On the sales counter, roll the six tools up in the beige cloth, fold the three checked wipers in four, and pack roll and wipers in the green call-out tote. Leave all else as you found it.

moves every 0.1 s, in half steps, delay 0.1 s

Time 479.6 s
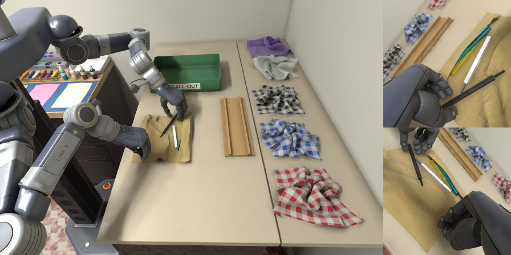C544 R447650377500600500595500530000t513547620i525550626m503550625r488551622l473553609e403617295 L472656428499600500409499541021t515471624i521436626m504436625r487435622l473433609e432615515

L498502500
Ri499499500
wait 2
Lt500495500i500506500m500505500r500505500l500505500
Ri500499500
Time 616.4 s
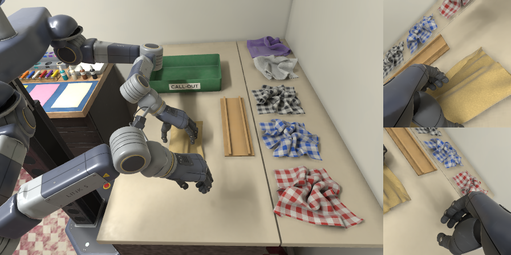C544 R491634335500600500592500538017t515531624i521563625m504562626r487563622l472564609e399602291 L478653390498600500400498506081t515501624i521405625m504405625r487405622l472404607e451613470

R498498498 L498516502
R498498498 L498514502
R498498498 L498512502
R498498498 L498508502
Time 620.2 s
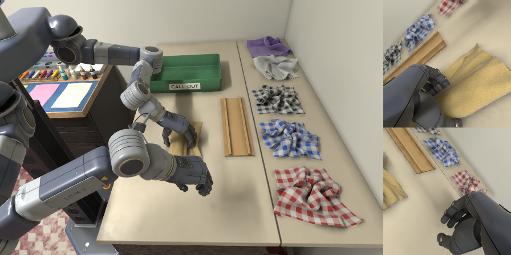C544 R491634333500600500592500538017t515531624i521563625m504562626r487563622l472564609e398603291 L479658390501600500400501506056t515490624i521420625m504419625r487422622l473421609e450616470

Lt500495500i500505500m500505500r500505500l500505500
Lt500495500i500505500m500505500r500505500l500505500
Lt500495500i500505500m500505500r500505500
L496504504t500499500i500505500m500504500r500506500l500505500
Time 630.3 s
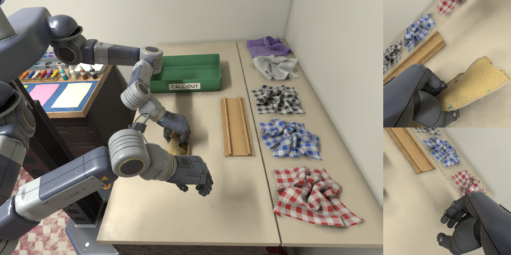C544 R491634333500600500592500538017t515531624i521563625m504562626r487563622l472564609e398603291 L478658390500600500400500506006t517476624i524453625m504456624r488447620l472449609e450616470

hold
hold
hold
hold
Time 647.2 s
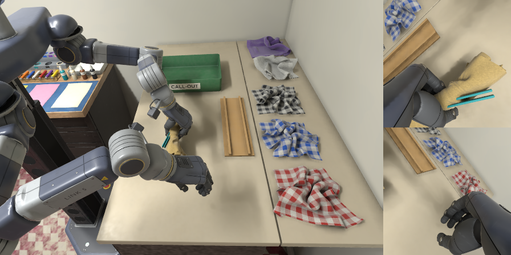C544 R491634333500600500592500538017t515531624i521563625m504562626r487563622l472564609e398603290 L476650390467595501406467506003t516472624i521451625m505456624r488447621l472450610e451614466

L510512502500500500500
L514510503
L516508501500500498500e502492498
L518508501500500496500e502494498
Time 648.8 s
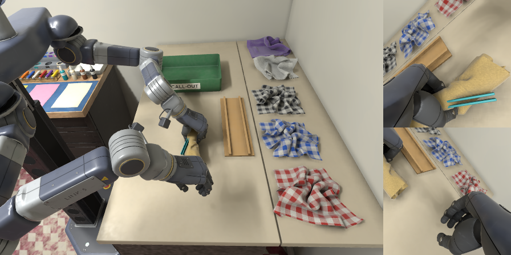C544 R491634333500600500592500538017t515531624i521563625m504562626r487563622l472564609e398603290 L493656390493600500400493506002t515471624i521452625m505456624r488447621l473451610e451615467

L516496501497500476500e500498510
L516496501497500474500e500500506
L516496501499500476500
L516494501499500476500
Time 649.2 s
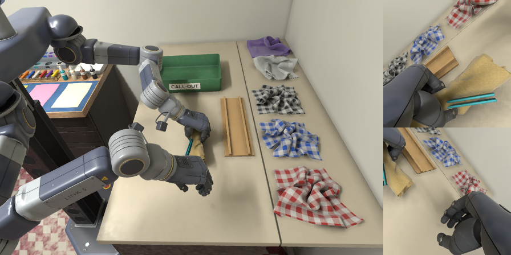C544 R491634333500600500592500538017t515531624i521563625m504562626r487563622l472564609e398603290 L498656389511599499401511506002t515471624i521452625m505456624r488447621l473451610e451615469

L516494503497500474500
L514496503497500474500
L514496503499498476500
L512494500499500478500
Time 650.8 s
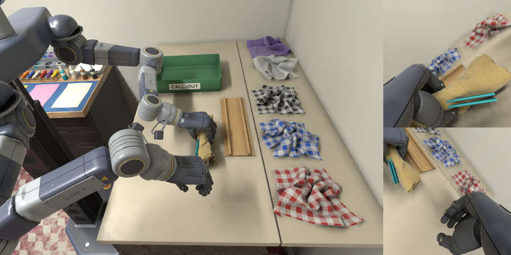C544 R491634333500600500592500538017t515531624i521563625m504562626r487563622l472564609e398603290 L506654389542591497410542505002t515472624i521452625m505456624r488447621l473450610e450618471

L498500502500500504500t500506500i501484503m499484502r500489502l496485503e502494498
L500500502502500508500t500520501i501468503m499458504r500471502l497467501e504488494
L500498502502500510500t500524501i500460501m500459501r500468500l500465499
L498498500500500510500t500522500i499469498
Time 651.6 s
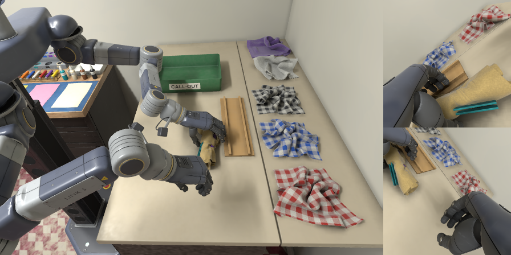C544 R491634333500600500592500538017t515531624i521563625m504562626r487563622l472564609e398603290 L506654389530595498405530506072t515497624i521410625m504410625r487410622l471409609e451616470

L500502502500500512500
L500500502500500510500
L500498502502500508500t500499500
L498498502500500506500
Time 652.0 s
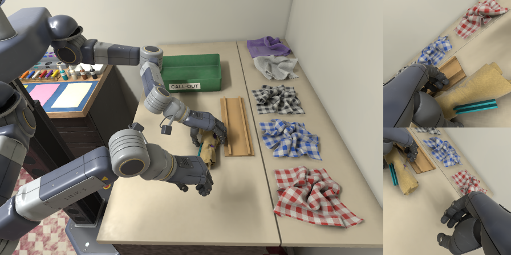C544 R491634333500600500592500538017t515531624i521563625m504562626r487563622l472564609e398603290 L506655389521598499402521506074t515498624i521410625m504410625r487409622l472407608e451615469

L498498502500500506500
hold
L498498502500500504500
L498500502500500504500
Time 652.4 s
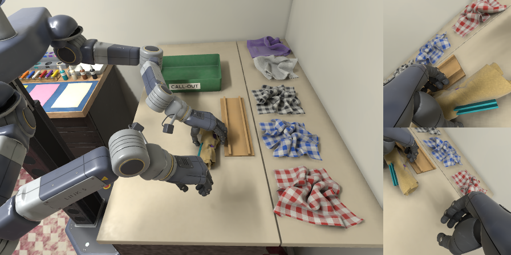C544 R491634333500600500592500538017t515531624i521563625m504562626r487563622l472564609e398603290 L505655389518598499402518506073t515497624i521410625m504410625r487409622l472407608e451615468

L498500502500500504500
L498498502500500504500
L498498504500500504500
L498498504500500504500
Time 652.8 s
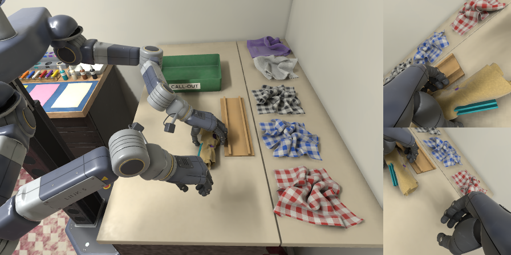C544 R491634333500600500592500538017t515531624i521563625m504562626r487563622l472564609e398603290 L505655389515599499401515506073t515497624i521410625m504410625r487409622l472407608e451615468

L498498504500500504500
L498496502500500504500
L498490502500500504500
L496484502
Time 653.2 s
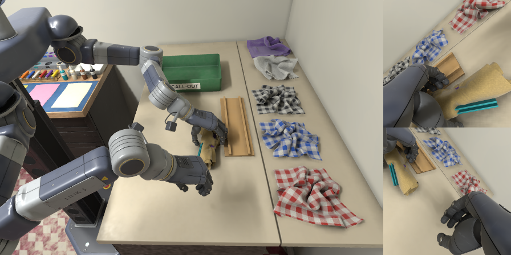C544 R491634333500600500592500538017t515531624i521563625m504562626r487563622l472564609e398603290 L505654389511599499401511506073t515497624i521410625m504410625r487409622l472407608e451614468

L496478502e504482498
L496474502
L498472504
L498472504
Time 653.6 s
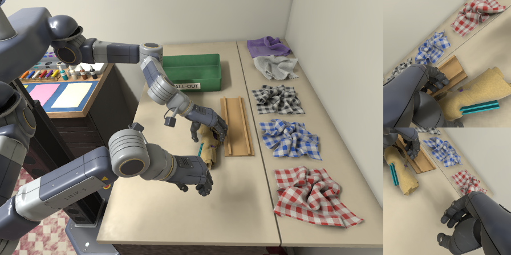C544 R491634333500600500592500538017t515531624i521563625m504562626r487563622l472564609e398603290 L505650389511599499401511506073t515497624i521410625m504410625r487409622l472407608e452611468

L498470504
L496472504
L494472506
L489474518502504500500
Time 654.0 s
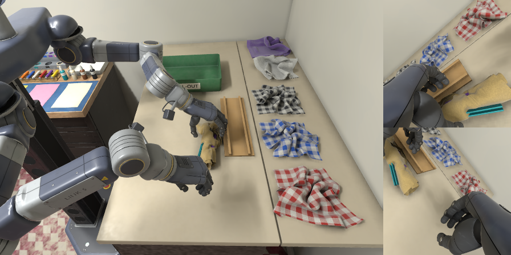C544 R491634333500600500592500538017t515531624i521563625m504562626r487563622l472564609e398603290 L504643390511599499401511506073t515497624i521410625m504410625r487409622l472407608e452608468

L485474527502506500500
L479476535500508502500
L474476543500510502500e496492548
L474476545500510502500
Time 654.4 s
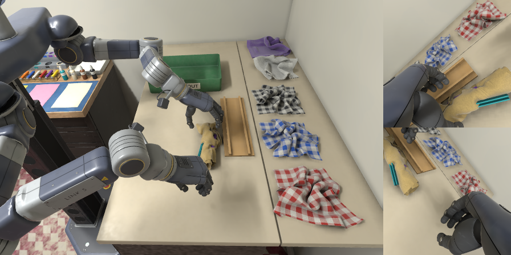C544 R491634333500600500592500538017t515531624i521563625m504562626r487563622l472564609e398603290 L500638397510599499401510512073t515497624i521410625m504410625r487409622l472407608e452607477

L474476543500510502500
L476478541500510502500
L478480539500508500500
L483484529500506500500
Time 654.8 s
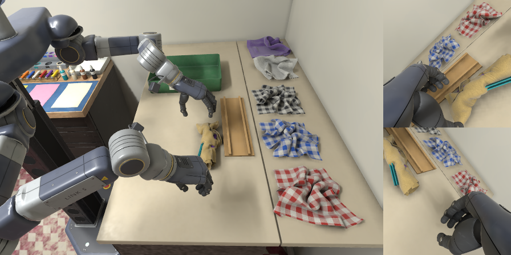C544 R491634333500600500592500538017t515531624i521563625m504562626r487563622l472564609e398603290 L496634405509600498402510519073t515497624i521410625m504410625r487409622l472407608e450606484

L487490520500504502500
L494494510
hold
hold
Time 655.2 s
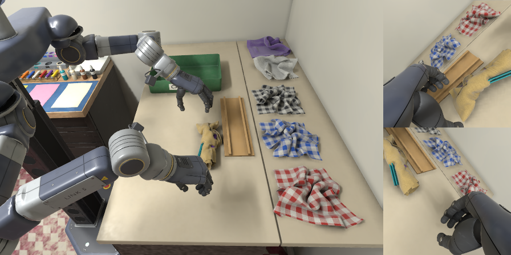C544 R491634333500600500592500538017t515531624i521563625m504562626r487563622l472564609e398603290 L494632408509600498403509521073t515497624i521410625m504410625r487409622l472407608e449606489

hold
R496500508500502498500t500498500i500502500m500502500r500502500l500502500 L498500504500504500500t500494500i500505500m500504500r500504500l500507501
R495500516502504496500 L498502508500508500500t500486500i500513500m500512500r500512500l500515501
R493504526504508494500l500502500 L500506512502514502500t500486500i500513500m500512500l500514501
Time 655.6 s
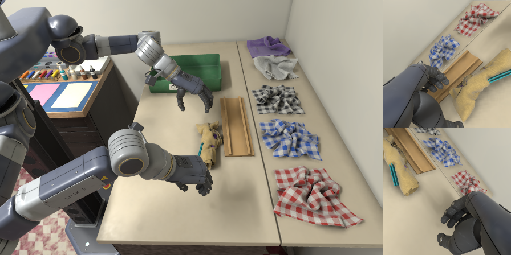C544 R490635335502600501593498537019t515530624i521564625m504563625r487564622l472566609e398603290 L494632408508600498403509524063t515492624i521414625m504414625r487414622l473415609e448607490

R493506536506514492500 L501508514502518502500t500488500i500513500m500512500r500512500l500512500e491504524
R492508544506518490500 L501510518502524504500t500490500i500512500m500512500r500512500l500512500
R490510550508520488500 L501512520502528504500t500491500i500512500m500512500r500512500l500511500
R490510552508520488500e502512502 L503514520502530504500t500491500i500512500m500512500r500513500l500510500
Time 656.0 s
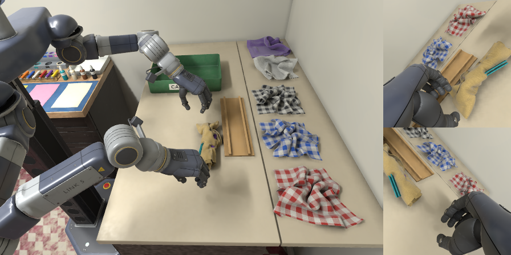C544 R489637342508600505596491526021t515529624i521565625m504564626r487565622l472567609e397605290 L494634411506600499408506539036t515479624i521429625m504428625r487427622l473429609e447608494

R490510552508520488500e508508504 L503514520502530504500t500491500i500505500m500505500r500506500l500505500
R490512550508518488500 L503514520502530504500t500492500i500505500m500505500r500506500l500503500
R492512548509518486500 L503514520502530504500t500499500m500501500
R496510544507520486500 L503514520504530504500t501491497i500508498m500505499
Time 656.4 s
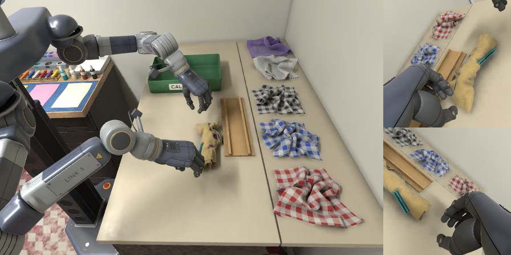C544 R488640355520597510597479509021t515529624i521565625m504564626r487565622l472567609e398610291 L496638416502600500421501561017t515469624i521438625m504437625r487438622l473436609e443612500

R498512540505520486500 L501514520504530504500t500499500i500501500m500501500
R499512536505518484500 L501516516502530504500t501489497i500505498m500503499
R501512534505518484500 L502516512502528504500t499502501i500497501m500500501e498504502
R501512534505518484500 L500516506504526504500t500496499i500502499m500502499
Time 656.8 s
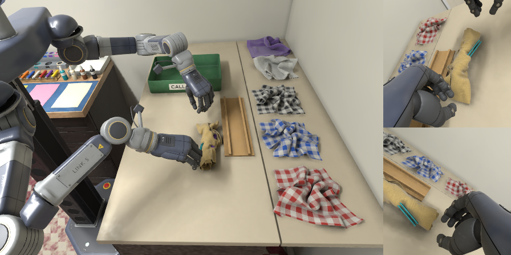C544 R488642362531595510595470496021t515529624i521565625m504564626r487565622l472567609e401617294 L496641419499600502435498576008t516463623i521442624m504439625r487439622l473436609e442614502

R501512534503518484500 L500518500504526502500t501490497i499505499m500504499
R501512534503520484500e531538529 L498520494504526502500t500501500i500499500m500501499
R501512534505518482500 L498520492504524502500t499506502i500496501m500498501
R503512534505518482500 L498520492502522502500t499509503m500497501
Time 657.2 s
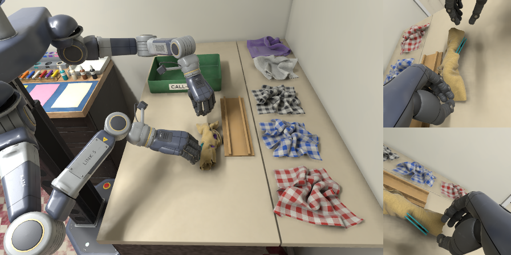C544 R490645369544590508589458481021t515529624i521565625m504564626r487565622l472567609e407626301 L496646419498600505452494587002t516460622i521443624m504442624r487439622l473436609e442615500

R503512532503518484500 L496520490502522502500
R501510530503516486500 L498518492502518500500
R499508526502514488500e527520533 L498514494502516500500
R499506518502510492500 L498508496502512500500
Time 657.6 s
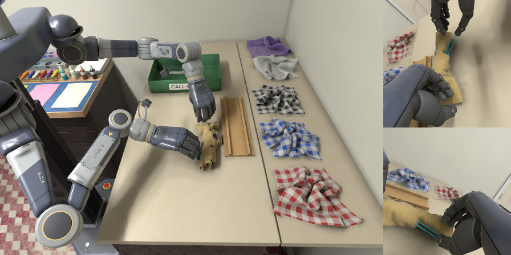C544 R491647377555583504579449468021t515529624i521565625m504564626r487565622l472567609e414635311 L496651417497600508467492594013t515467624i521439625m504439625r487439622l473436609e444617496

R500502512502506494500 L498504496502506500500
R498500506
L496500500
hold
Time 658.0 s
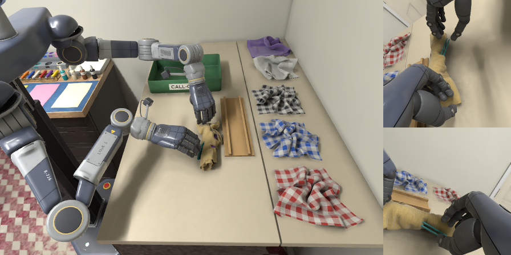C544 R491648378558582503577447465021t515529624i521565625m504564626r487565622l472567609e416637313 L496651416498600509470491595013t515467624i521439625m504439625r487439622l473436609e445617495

hold
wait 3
R498500498
hold
hold
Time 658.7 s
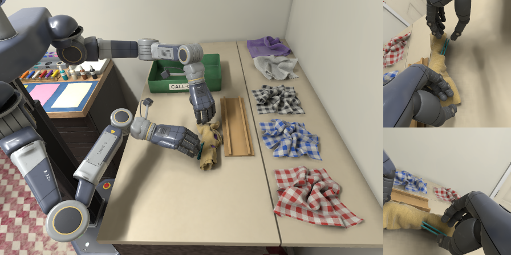C544 R491648378558582503577447465021t515529624i521565625m504564626r487565622l472567609e415637313 L496652416498600509470491595013t515467624i521439625m504439625r487439622l473436609e444617495

hold
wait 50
R500500500 L498500500
R502504502 L498502500
R502506502500502500500 L498504500
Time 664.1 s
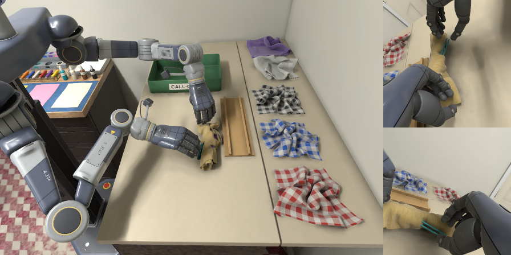C544 R491648378558582503577447465021t515529624i521565625m504564626r487565622l472567609e415637313 L496652416498600509470491595013t515467624i521439625m504439625r487439622l473436609e444617495

R502508502 L498506502
R504508500 L498506502
R504510500 L498506500
R502508500 L498506500
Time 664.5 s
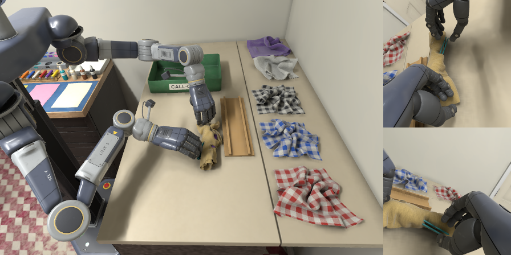C544 R492650378557582503577447464021t515529624i521565625m504564626r487565622l472567609e415638314 L496653416498600509470491595013t515467624i521439625m504439625r487439622l473436609e444618495

R504508502 L498506500
R504508502 L500506500
R504508502498500500500 L500506500
R502508502 L498506500
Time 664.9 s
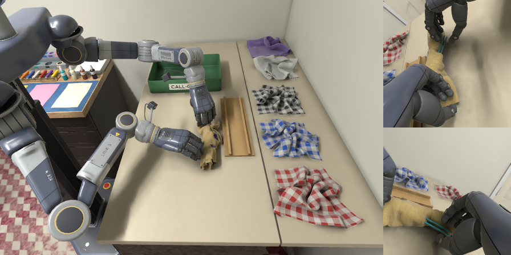C544 R493652378557582503577447464021t515529624i521565625m504564626r487565622l472567609e415638314 L497655416497600509470491595013t515467624i521439625m504439625r487439622l473436609e444619495

R502510502 L498508500
R504510500 L498508500
R504508500 Lm500499501
R502504502 L500506502m500498502
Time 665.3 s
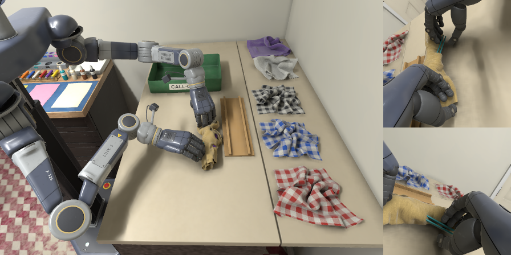C544 R495654378557582502577447465021t515529624i521565625m504564626r487565622l472567609e415639314 L497656416498600508470491595012t515467624i521439625m504441624r487439622l473436609e444619494

R500502502 Lm500497502
L498506502
L498500502m500496502r500499500
R498498500 Lm500495503
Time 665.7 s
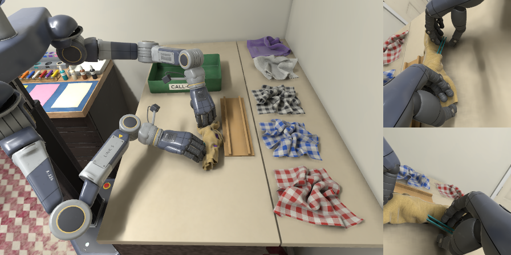C544 R495655379557582502577447465021t515529624i521565625m504564626r487565622l472567609e415639315 L497656416498600508470492595012t515467624i521439625m504442624r487439622l473436609e444620494

hold
hold
Lm499495502
hold
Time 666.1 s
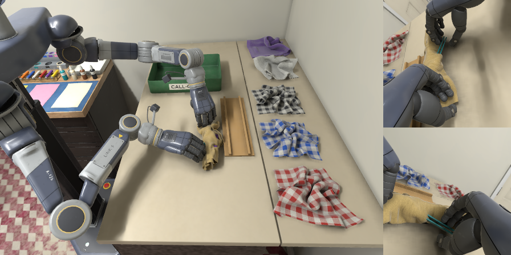C544 R495655379557582502577447465021t515529624i521565625m504564626r487565622l472567609e415639315 L497656416498600508470491595012t515467624i521439625m504440625r487438622l473436609e444619494

Rt500502500m500498500r500498500l500498500
Rt500505500i500496500m500494500r500494500l500495500
hold
Rt500505500i500496500m500494499r500494500l500495500
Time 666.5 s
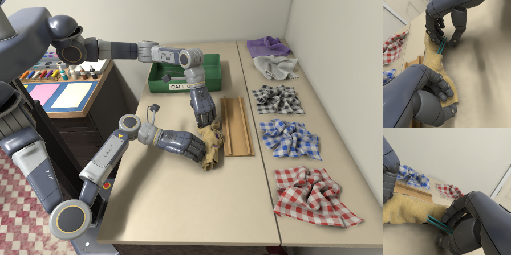C544 R495655379557582502577447465018t515531624i521564625m504562626r487563622l472565609e415639315 L497655416498600508470491595013t515467624i521439625m504439625r487438622l473436609e444619494

Rt500505500i500496500m500494499r500494500l500495500 Lm500495502
Ri500496500m500494500r500494500l500495500
Ri500496500m501500500r500494500l500495500
Rt500500499i500496500r500494500l501495500 Lm500496502
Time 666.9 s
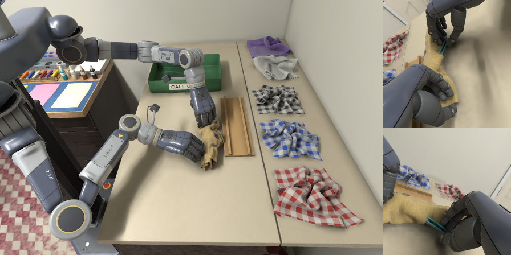C544 R495655379557582502577447465007t515535625i521559625m504556626r487555622l472558609e415639315 L497655416498600508470491595013t515467624i521439625m504439625r487438622l473436609e444619494

Ri500496500m500502499r500494500l501495500
Rt500498500i500495500r500495499l500495500
Ri500495500l500495500 Lm500496502
Rt500501500i500498500r500502500l500498500
